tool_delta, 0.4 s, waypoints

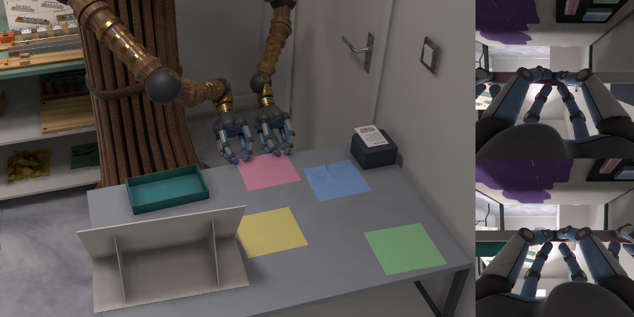R -4 1295 1609, 24 51 -83, 78 -61 -15, 24, tips 0 -18 180, 20 -1 180, 0 26 179, -21 1 181. L 144 1296 1650, 23 50 -83, 58 61 54, 21, tips 0 18 179, 23 2 181, -1 -22 180, -22 -1 180. Base. Camera 1296, 0 62 78, 100 1 0

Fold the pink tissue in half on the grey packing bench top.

R500504500500500500484t500509496i488501495m500491497r513499494 L499497499501500500482t500495497i489498494m501512495r514502495 B500500500
